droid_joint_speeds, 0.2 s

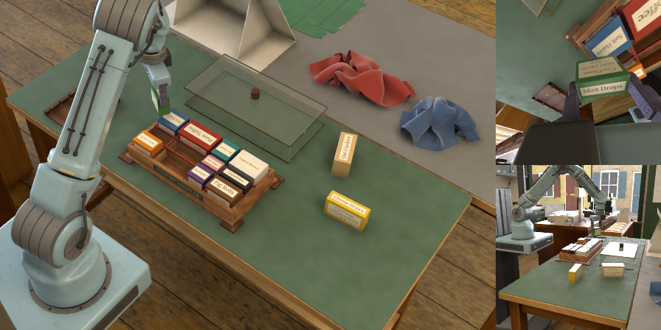R joints -5 40 25 100 -37 53 58, 547 202 141, 0 0 -100, -51 -86 0, 60. Torso joints 583. Base. Camera -266 -661 1219, 53 37 -76, 60 -80 3

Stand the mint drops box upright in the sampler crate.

[0.15, -0.12, 0.15, 0.35, -0.09, -0.21, -0.46, 0.29, 0.000, 0.000, 0.000, 0.00]
